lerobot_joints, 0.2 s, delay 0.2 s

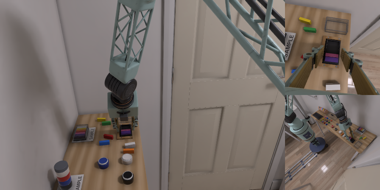R joints -35 44 114 -101 17 134, 768 403 44, 50 0 -87, -1 -100 0, 61. Torso joints 148. Camera -65 392 618, 89 -8 -44, -11 -99 -3
{"j1.pos": -35.4, "j2.pos": 44.3, "j3.pos": 114.3, "j4.pos": -101.0, "j5.pos": 17.2, "j6.pos": 133.5, "grip.pos": 35, "t1.pos": 148.3}

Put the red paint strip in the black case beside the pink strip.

{"j1.pos": -36.2, "j2.pos": 42.6, "j3.pos": 113.5, "j4.pos": -91.0, "j5.pos": 17.9, "j6.pos": 125.2, "grip.pos": 35, "t1.pos": 148.4}
